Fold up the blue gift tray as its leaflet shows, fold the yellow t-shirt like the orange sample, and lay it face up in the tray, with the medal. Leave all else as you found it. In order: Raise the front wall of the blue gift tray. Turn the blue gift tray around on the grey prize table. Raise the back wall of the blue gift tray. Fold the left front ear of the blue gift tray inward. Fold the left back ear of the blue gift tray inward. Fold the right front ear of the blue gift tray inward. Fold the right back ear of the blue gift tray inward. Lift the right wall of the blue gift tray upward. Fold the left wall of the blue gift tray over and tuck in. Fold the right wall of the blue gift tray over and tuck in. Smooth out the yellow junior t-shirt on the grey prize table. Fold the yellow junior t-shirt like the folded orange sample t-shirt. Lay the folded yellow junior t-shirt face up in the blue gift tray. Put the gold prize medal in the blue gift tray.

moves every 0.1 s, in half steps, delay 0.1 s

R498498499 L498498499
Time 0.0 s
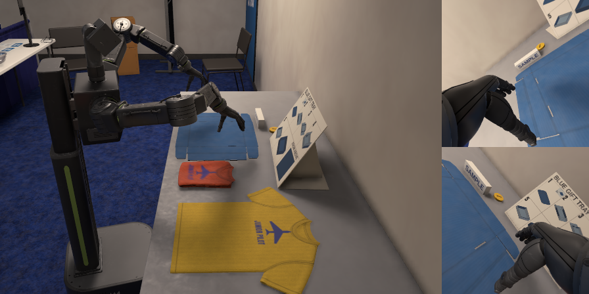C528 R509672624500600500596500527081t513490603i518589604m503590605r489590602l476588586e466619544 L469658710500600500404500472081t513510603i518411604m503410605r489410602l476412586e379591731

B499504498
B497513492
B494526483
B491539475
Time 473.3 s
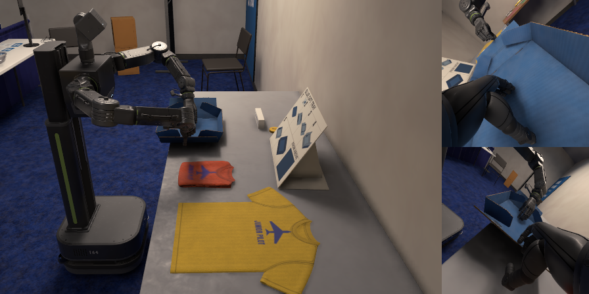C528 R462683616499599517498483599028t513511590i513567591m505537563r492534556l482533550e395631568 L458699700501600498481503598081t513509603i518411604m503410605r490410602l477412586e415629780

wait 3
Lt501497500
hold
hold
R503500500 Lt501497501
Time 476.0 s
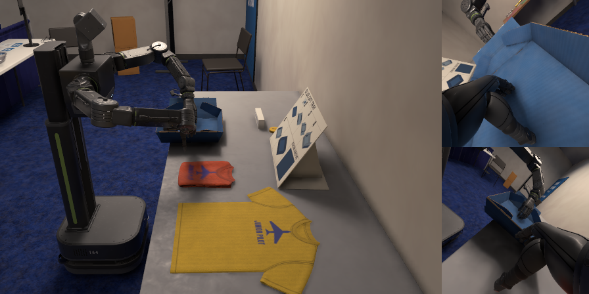C528 R462683614499598517498483598081t513490603i518587605m503588605r489587603l476582589e395631568 L458698700501600497481503598081t513509603i518411604m503410606r490410602l477412586e415629780

Ri500503499
Rm500502500 Lm499503501
hold
hold
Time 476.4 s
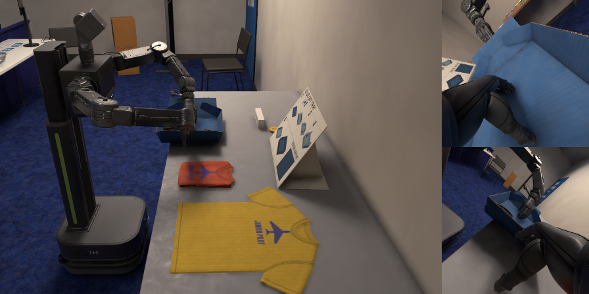C528 R462683614499598517498483598081t513490603i518588605m503592605r489590602l477585587e395631568 L458698700501600497481503598081t513509603i518411604m503410605r490410602l477412586e415629780

Rm500499500 Lt500497500
Rm500497500
hold
Rl500502499 Lt500496501
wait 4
Lm499504503
hold
hold
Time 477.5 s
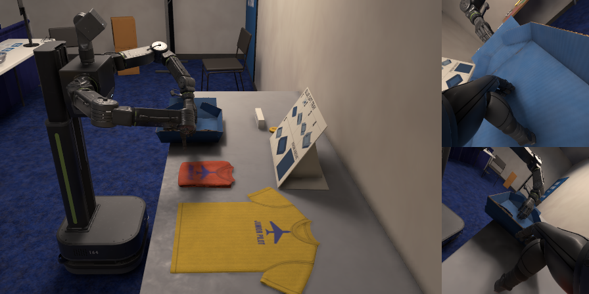C528 R462683614499598517498483598081t513490603i518588605m503590605r489590602l476588586e395631568 L458699700501600498481503598081t513509603i518411604m503410605r490410602l477412586e415629780

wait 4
R500502503t500502501i500499500m500499500r500499500
R499508507t500510502i500494501m500493501r500493500l500496502
R500514513501500498500t500513501i500489500m500488500r500488500l500491504
R500512518t500513500i500492499m500488500r500487500l500492504
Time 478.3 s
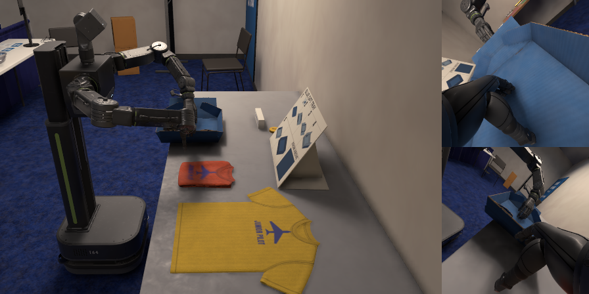C528 R462684614499598517498483598076t513495605i518582606m503586605r489585602l476585587e395632568 L458698700501600497481503598081t513509603i518411604m503410605r490410602l477412586e415629780

R501504524t500504500i500495499m500494500r500494500l500495503
R500496526t500503500m500495500r500496500l501495502 Lm499504502
R500490526i500498500
R500486526m500497500
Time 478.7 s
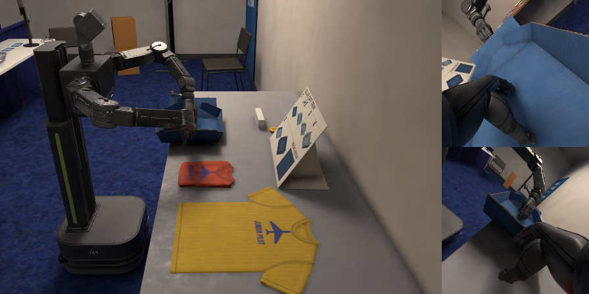C528 R462685618500598518498482598060t513503605i517576606m503576605r489576602l477577591e396632568 L458698700501600497481503598081t513509603i518411604m503410605r490410602l477412586e415629780

R500484526m500498500
R501482524e506486505
R501482524
R500484526
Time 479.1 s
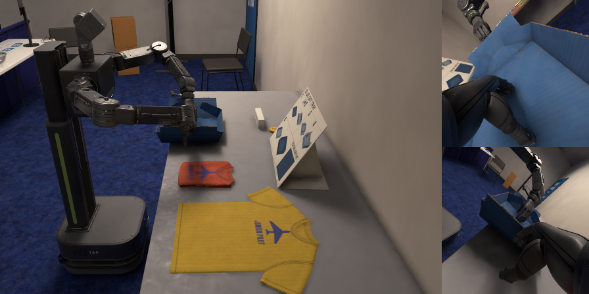C528 R462682622500598518498482598055t513505604i517573605m503572605r489574602l478574592e397630569 L458698700501600497481503598081t513509603i518411604m503410605r490410602l477412586e415629780

R500486526m500501500
R501486527
R501486527m500502500
R501488527
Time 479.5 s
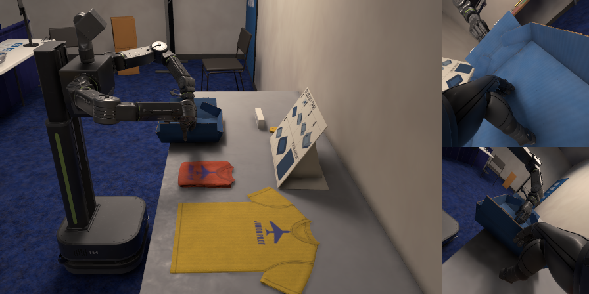C528 R462679627500598518498482598055t513505604i517573605m503572605r489574602l478574592e398629570 L458698700501600497481503598081t513509603i518411604m503410605r490410602l477412586e415629780

R501488527m500502500
R500490528m500502500
R500490528
R500492531m500502500
